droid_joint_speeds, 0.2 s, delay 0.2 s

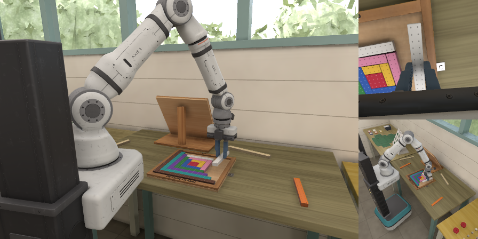R joints 48 40 113 0 28 -31, 389 -363 65, 0 0 -100, -28 -96 0, 19. Torso joints 565. Base. Camera -539 -412 440, 94 23 -24, 23 -97 -2

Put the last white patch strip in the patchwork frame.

[-0.03, -0.02, 0.07, -0.01, -0.03, -0.02, 1.00, 0.000, 0.000, 0.000, 0.00]
